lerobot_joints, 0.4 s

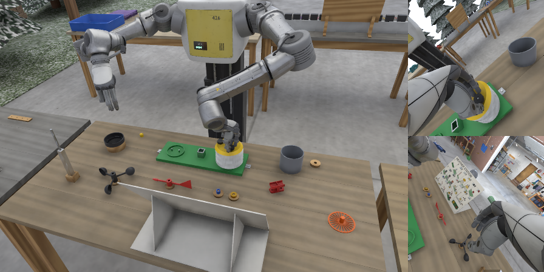R joints 51 62 -37 123 65 -77 35, 626 -217 321, -1 0 -100, 86 50 0, 33, tips 15 26 134, 25 75 135, 7 75 135, -11 44 71. L joints 81 47 -94 98 118 -89 -128, 526 202 123, -1 0 -100, 99 -16 -1, 25, tips 15 -29 134, 25 -71 135, 7 -70 134, -11 -46 60. Torso joints 792. Base. Camera 1404 446 847, -75 -30 -59, -33 94 -7
{"right_j1.pos": 50.9, "right_j2.pos": 61.9, "right_j3.pos": -36.8, "right_j4.pos": 123.4, "right_j5.pos": 65.0, "right_j6.pos": -76.8, "right_j7.pos": 34.8, "right_grip.pos": 32, "right_thumb_x.pos": 14.5, "right_thumb_y.pos": 26.0, "right_thumb_z.pos": 134.4, "right_index_x.pos": 25.3, "right_index_y.pos": 75.1, "right_index_z.pos": 135.3, "right_middle_x.pos": 7.1, "right_middle_y.pos": 74.9, "right_middle_z.pos": 135.4, "right_ring_x.pos": -11.1, "right_ring_y.pos": 43.8, "right_ring_z.pos": 71.4, "left_j1.pos": 80.9, "left_j2.pos": 46.7, "left_j3.pos": -93.8, "left_j4.pos": 98.4, "left_j5.pos": 118.3, "left_j6.pos": -88.6, "left_j7.pos": -127.8, "left_grip.pos": 24, "left_thumb_x.pos": 15.0, "left_thumb_y.pos": -29.1, "left_thumb_z.pos": 134.1, "left_index_x.pos": 25.5, "left_index_y.pos": -71.0, "left_index_z.pos": 135.1, "left_middle_x.pos": 6.8, "left_middle_y.pos": -69.9, "left_middle_z.pos": 134.2, "left_ring_x.pos": -11.1, "left_ring_y.pos": -46.4, "left_ring_z.pos": 60.3, "t1.pos": 791.7, "forward.pos": 0.0, "left.pos": 0.0, "turn_left.pos": 0.0}

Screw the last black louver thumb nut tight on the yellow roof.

{"right_j1.pos": 50.6, "right_j2.pos": 61.8, "right_j3.pos": -37.0, "right_j4.pos": 123.4, "right_j5.pos": 64.6, "right_j6.pos": -76.6, "right_j7.pos": 34.8, "right_grip.pos": 32, "right_thumb_x.pos": 14.9, "right_thumb_y.pos": 26.1, "right_thumb_z.pos": 134.4, "right_index_x.pos": 25.3, "right_index_y.pos": 75.0, "right_index_z.pos": 135.3, "right_middle_x.pos": 7.1, "right_middle_y.pos": 74.9, "right_middle_z.pos": 135.5, "right_ring_x.pos": -11.0, "right_ring_y.pos": 43.8, "right_ring_z.pos": 71.5, "left_j1.pos": 77.0, "left_j2.pos": 57.9, "left_j3.pos": -91.6, "left_j4.pos": 101.4, "left_j5.pos": 127.2, "left_j6.pos": -64.4, "left_j7.pos": -94.9, "left_grip.pos": 26, "left_thumb_x.pos": 15.1, "left_thumb_y.pos": -28.9, "left_thumb_z.pos": 134.3, "left_index_x.pos": 25.5, "left_index_y.pos": -72.0, "left_index_z.pos": 135.1, "left_middle_x.pos": 6.8, "left_middle_y.pos": -70.4, "left_middle_z.pos": 134.1, "left_ring_x.pos": -11.1, "left_ring_y.pos": -45.4, "left_ring_z.pos": 63.3, "t1.pos": 795.1, "forward.pos": 0.0, "left.pos": 0.1, "turn_left.pos": 0.0}
